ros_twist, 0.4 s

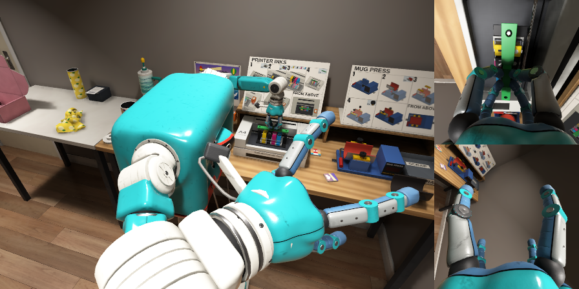R 360 -398 1456, 61 79 -10, 74 -53 41, 126, tips 0 -73 123, 72 0 123, 0 72 123, -72 0 123. L 257 502 977, 2 0 -100, -71 71 -1, 17, tips 0 14 119, 15 0 120, 0 -16 121, -15 0 120. Base. Camera 296 -641 1665, -23 78 -58, 96 27 -1

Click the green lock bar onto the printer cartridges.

right_twist: {linear: {x: 0.000, y: 0.000, z: 0.000}, angular: {x: 0.00, y: 0.00, z: 0.00}}
right_gripper: {position: 0.126}
right_thumb: {thumb_x: 0.000, thumb_y: 0.000, thumb_z: 0.000}
right_index: {index_x: 0.000, index_y: 0.000, index_z: 0.000}
right_middle: {middle_x: 0.000, middle_y: 0.000, middle_z: 0.000}
right_ring: {ring_x: 0.000, ring_y: 0.000, ring_z: 0.000}
left_twist: {linear: {x: -0.002, y: -0.001, z: -0.020}, angular: {x: 0.00, y: 0.00, z: 0.00}}
left_gripper: {position: 0.002}
left_thumb: {thumb_x: 0.000, thumb_y: 0.000, thumb_z: 0.000}
left_index: {index_x: 0.000, index_y: 0.000, index_z: 0.000}
left_middle: {middle_x: 0.000, middle_y: 0.000, middle_z: 0.000}
left_ring: {ring_x: 0.000, ring_y: 0.000, ring_z: 0.000}
cmd_vel: {linear: {x: 0.000, y: 0.000}, angular: {z: 0.000}}
